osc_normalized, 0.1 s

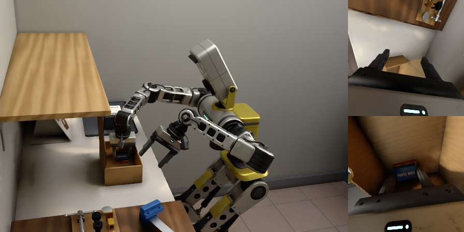R 509 -2 831, -1 -18 -98, 100 -4 0, 56. L 452 310 999, 62 -3 -79, 79 -2 62, 85. Base. Camera 784 1537 1779, -28 -86 -43, -96 28 7

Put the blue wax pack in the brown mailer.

[0.000, 0.000, 0.000, 0.000, 0.000, 0.000, -0.25, 0.000, 0.000, 0.000, 0.000, 0.000, 0.000, -0.54, 0.000, 0.000, 0.000]
